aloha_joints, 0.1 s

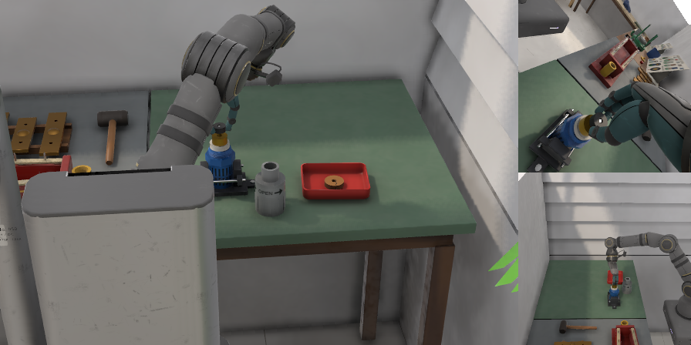R joints 48 37 27 74 17 89 -118, 460 -134 137, 0 0 -100, -4 100 0, 17, tips 12 23 104, 20 53 105, 5 53 105. Torso joints 475. Base. Camera -970 -88 935, 84 -7 -53, -9 -100 -1
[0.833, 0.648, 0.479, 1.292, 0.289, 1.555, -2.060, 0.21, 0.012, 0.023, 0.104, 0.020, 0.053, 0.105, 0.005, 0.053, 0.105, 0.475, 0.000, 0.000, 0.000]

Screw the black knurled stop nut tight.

[0.925, 0.371, 0.425, 1.676, 0.549, 1.112, -1.702, 0.03, 0.014, 0.037, 0.100, 0.019, 0.047, 0.103, 0.005, 0.048, 0.103, 0.475, 0.000, 0.000, 0.000]
